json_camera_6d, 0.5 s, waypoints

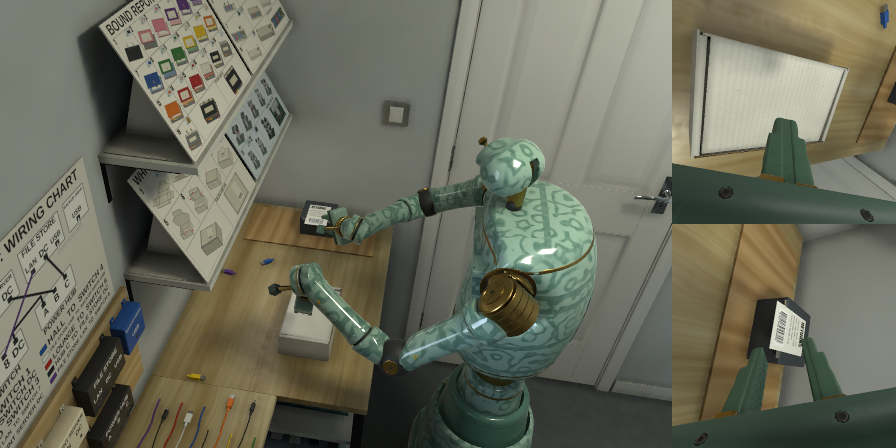R -29 -2 2009, -44 -9 89, -23 -95 -21, 34. L -81 216 1709, -4 38 92, 17 -91 38, 0. Base. Camera 1375, 5 -79 -61
{"right": {"position": [-0.029, -0.002, 2.009], "rotation": [-0.866, 0.298, -0.401, -0.231, -0.950, -0.207], "gripper": 0.034}, "left": {"position": [-0.081, 0.216, 1.709], "rotation": [-0.985, -0.172, 0.028, 0.170, -0.907, 0.385], "gripper": 0.000}, "base": [0.000, 0.000, 0.000]}

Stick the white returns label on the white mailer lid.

{"right": {"position": [-0.032, -0.022, 2.029], "rotation": [-0.905, 0.226, -0.360, -0.139, -0.958, -0.252], "gripper": 0.034}, "left": {"position": [-0.085, 0.205, 1.723], "rotation": [-0.987, -0.140, 0.073, 0.157, -0.930, 0.333], "gripper": 0.000}, "base": [0.000, 0.000, 0.000]}
